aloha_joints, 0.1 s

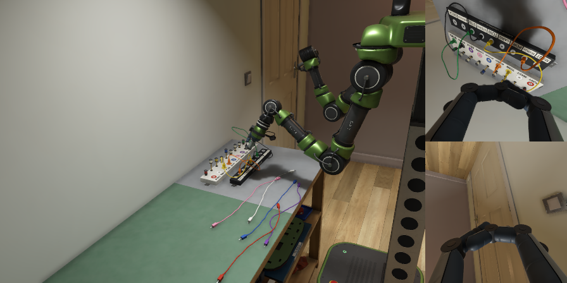R joints 15 29 125 -68 -111 -81, 539 -508 1213, 57 -63 -53, 78 62 9, 0, tips 0 -17 145, 12 -21 97, -12 20 147. L joints -7 10 119 -23 -107 -69, 594 168 982, 58 -31 -75, -10 89 -45, 0, tips 0 18 146, 12 21 97, -12 -20 146. Torso joints 615. Base. Camera -52 1500 1624, 50 -78 -39, -85 -52 -7
[-0.116, 0.176, 2.085, -0.402, -1.861, -1.211, 0.00, 0.000, 0.018, 0.146, 0.012, 0.021, 0.097, -0.012, -0.020, 0.146, 0.259, 0.508, 2.189, -1.190, -1.932, -1.411, 0.00, 0.000, -0.017, 0.145, 0.012, -0.021, 0.097, -0.012, 0.020, 0.147, 0.615, 0.000, 0.000, 0.000]

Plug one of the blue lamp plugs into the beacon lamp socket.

[-0.019, 0.081, 2.195, -0.306, -1.844, -1.061, 0.00, 0.000, 0.018, 0.146, 0.012, 0.021, 0.098, -0.012, -0.020, 0.146, 0.259, 0.508, 2.189, -1.190, -1.932, -1.412, 0.00, 0.000, -0.017, 0.145, 0.012, -0.021, 0.097, -0.012, 0.019, 0.146, 0.615, 0.000, 0.000, 0.000]
